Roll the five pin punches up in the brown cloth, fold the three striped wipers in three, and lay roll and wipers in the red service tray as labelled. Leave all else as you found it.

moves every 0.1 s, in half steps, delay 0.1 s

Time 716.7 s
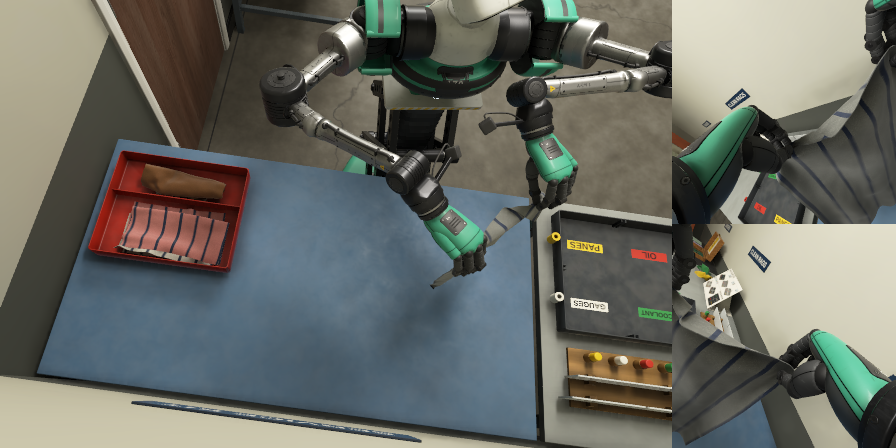C569 R578709310530590470565457437000t514545621i521554625m504556624r488551622l472553609e487700393 L618709341518591462461542582000t517455622i520443625m503444624r487448622l472446609e683676403

B498471467
B496461456
R482498502501500498500 L482496502499498497500 B495454448
B495449443
B495447440
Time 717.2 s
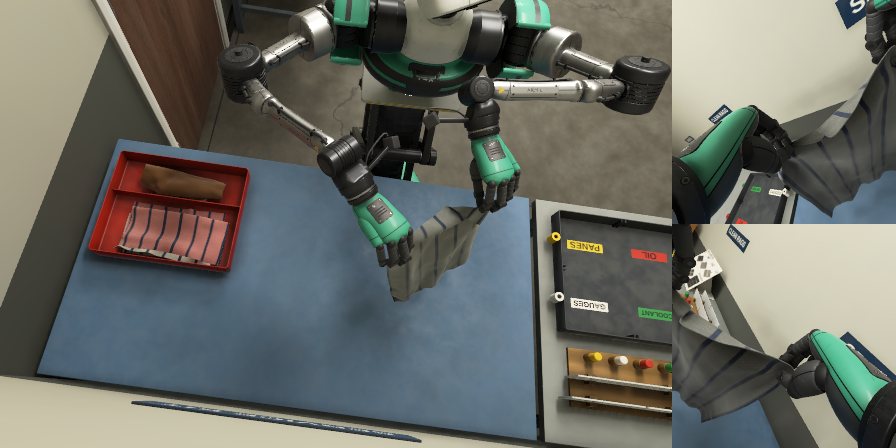C569 R532709315525590466553457427000t514544621i521554625m504556624r488551622l472553609e457700413 L577709339512590459475543587000t517455622i520443625m503444624r487448622l472446609e651676390

B495448440
B495452443
B496457450
B496464459
B498474470
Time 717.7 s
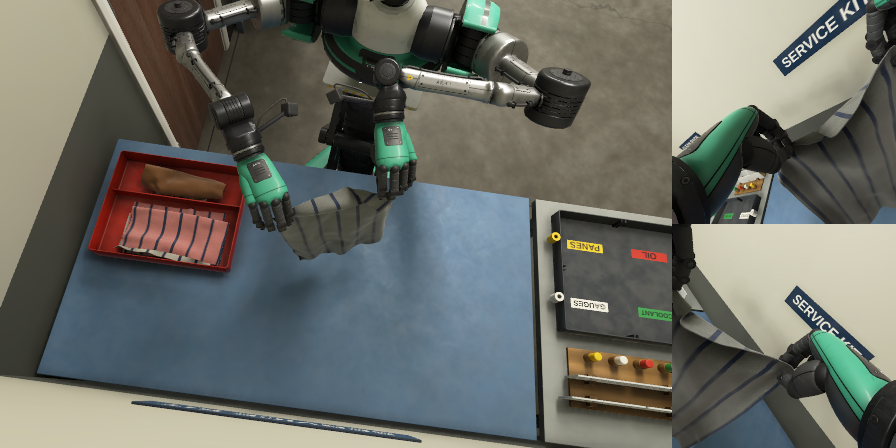C569 R485709330519590462539457419000t514544621i521554625m504556624r488551622l472553609e431700436 L534709345505590458490543590000t517455622i520443625m503444624r487448622l472446609e619676382

L509500499 B499485483
B501493491
B504489486
R508500496 B510476470
B515461453
